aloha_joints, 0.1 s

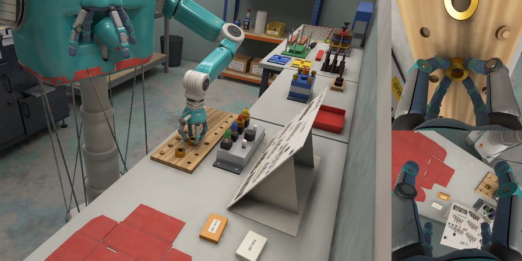R joints 97 60 -62 103 111 -104 -22, 416 -199 1242, 0 0 -100, 0 100 0, 126, tips 0 -73 123, 72 0 123, 0 72 123, -72 0 123. L joints 54 41 -79 106 -120 77 -41, 366 158 839, 0 0 -100, -48 -88 0, 32, tips 0 24 124, 22 0 123, 0 -21 124, -22 0 123. Torso joints 541. Base. Camera 1009 -571 1434, -57 65 -50, 73 68 6
[0.943, 0.710, -1.382, 1.846, -2.087, 1.345, -0.716, 0.25, 0.000, 0.024, 0.124, 0.022, 0.000, 0.123, 0.000, -0.021, 0.124, -0.022, 0.000, 0.123, 1.691, 1.039, -1.090, 1.794, 1.932, -1.814, -0.384, 1.00, 0.000, -0.073, 0.123, 0.072, 0.000, 0.123, 0.000, 0.072, 0.123, -0.072, 0.000, 0.123, 0.541, 0.000, 0.000, 0.000]

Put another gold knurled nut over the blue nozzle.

[0.928, 0.711, -1.358, 1.855, -2.095, 1.362, -0.605, 0.11, 0.000, 0.014, 0.120, 0.009, 0.000, 0.118, 0.000, -0.007, 0.118, -0.011, 0.000, 0.118, 1.692, 1.039, -1.090, 1.794, 1.932, -1.814, -0.383, 1.00, 0.000, -0.073, 0.123, 0.072, 0.000, 0.123, 0.000, 0.072, 0.123, -0.072, 0.000, 0.123, 0.541, 0.000, 0.000, 0.000]
